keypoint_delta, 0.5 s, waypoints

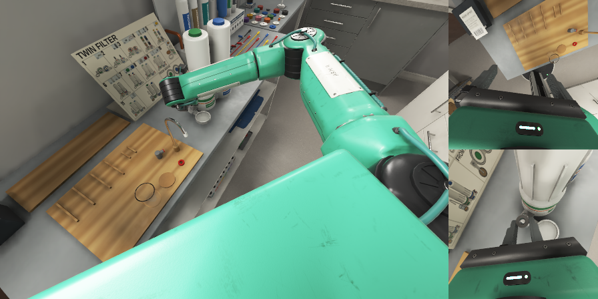R -154 496 562, -1 76 65, 100 -1 3, 26. L -419 197 115, 0 100 0, 90 0 43, 110. Base. Head -25 57. Camera 580, 0 84 55, 100 0 0

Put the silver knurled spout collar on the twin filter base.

R497519500534499501484500497 L500500499 B500500500 E500500
